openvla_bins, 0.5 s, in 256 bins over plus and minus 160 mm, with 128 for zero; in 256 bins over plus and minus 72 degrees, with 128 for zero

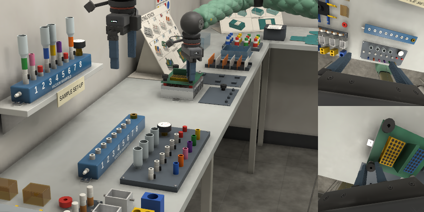R 123 -114 2053, 0 94 34, -27 -32 91, 23. L -92 -124 1378, 0 94 34, 31 -32 90, 110. Base. Camera 678, 0 -94 -34

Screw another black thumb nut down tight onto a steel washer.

128 128 128 128 227 163 31 128 128 128 128 128 128 255 128 128 128
